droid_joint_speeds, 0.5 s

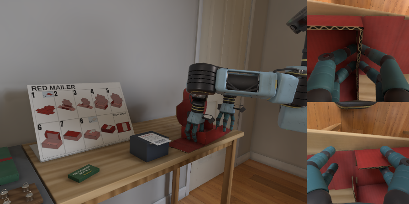R joints 80 44 -87 122 83 -82 -10, 378 -87 42, 0 14 -99, 5 99 14, 80, tips 19 -48 131, 19 48 131, -19 49 131, -19 -48 131. L joints 96 37 -109 107 86 -73 -22, 455 116 19, 8 0 -100, 5 100 0, 0, tips 18 7 130, 19 -8 130, -19 -8 131, -19 7 131. Torso joints 575. Base. Camera 11 989 361, 62 -77 -18, -78 -63 4

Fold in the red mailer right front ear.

[0.11, 0.29, 0.22, -0.06, 0.29, -0.11, -0.36, 0.40, 0.000, 0.014, -0.013, 0.000, -0.016, -0.013, 0.000, -0.016, -0.007, 0.000, 0.014, -0.012, 0.00, 0.00, 0.00, 0.00, 0.00, 0.00, 0.00, 1.00, 0.000, 0.000, 0.000, 0.000, 0.000, 0.000, 0.000, 0.000, 0.000, 0.000, 0.000, 0.000, 0.000, 0.000, 0.000, 0.000]
